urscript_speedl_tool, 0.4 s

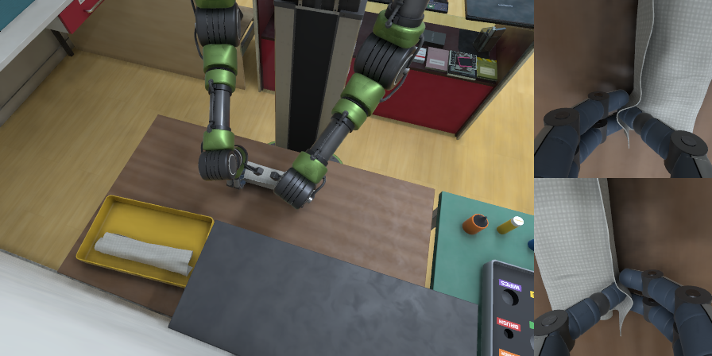R -105 870 475, 2 100 6, -33 7 -94, 0, tips 0 -5 142, 12 6 145, -12 6 145. L 77 871 410, 3 100 6, 34 -7 94, 0, tips 0 4 146, 12 -4 148, -12 -4 147. Base. Camera 902, -2 88 48, 100 2 0

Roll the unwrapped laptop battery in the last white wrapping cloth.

speedl(in_tool([-0.001, 0.010, 0.004, 0.00, 0.00, 0.00]), a=5) # right
rq_move(255) # right
set_thumb([0.000, -0.014, 0.010]) # right
set_index([0.000, 0.009, 0.004]) # right
set_middle([0.000, 0.013, 0.004]) # right
speedl(in_tool([-0.001, -0.009, 0.002, 0.01, 0.01, -0.01]), a=5) # left
rq_move(255) # left
set_thumb([0.000, 0.016, 0.011]) # left
set_index([0.000, -0.015, 0.008]) # left
set_middle([0.000, -0.014, 0.007]) # left
set_base([0.000, 0.000, 0.000])
